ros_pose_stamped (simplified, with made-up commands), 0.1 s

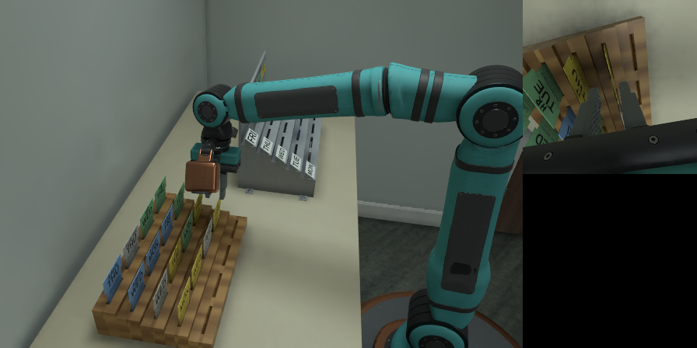R 640 -117 138, 0 13 -99, -100 6 0, 24. Base. Camera 473 739 812, 5 -82 -58, -99 -9 4
pose: {position: {x: 0.6397, y: -0.1174, z: 0.1382}, orientation: {x: -0.683, y: 0.727, z: 0.048, w: 0.048}}
gripper: {position: 0.0245}
base: {forward: 0.0000, left: 0.0000, turn_left: 0.000}

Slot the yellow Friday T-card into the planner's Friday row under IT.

pose: {position: {x: 0.6395, y: -0.1179, z: 0.1336}, orientation: {x: -0.683, y: 0.727, z: 0.048, w: 0.047}}
base: {forward: 0.0000, left: 0.0002, turn_left: 0.000}
